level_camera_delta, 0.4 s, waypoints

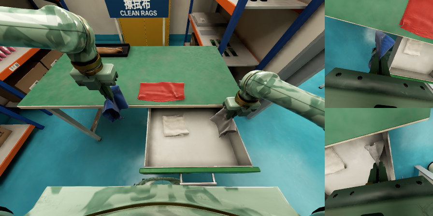R 321 449 253, 8 100 0, 100 -8 0, 4. L -200 312 265, 0 100 0, 100 0 2, 4. Base. Head 0 56. Camera 1262, 0 83 56, 100 0 0

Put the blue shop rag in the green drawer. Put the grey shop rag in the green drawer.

R484525514501500492502 L500500500500500500496 B500500500
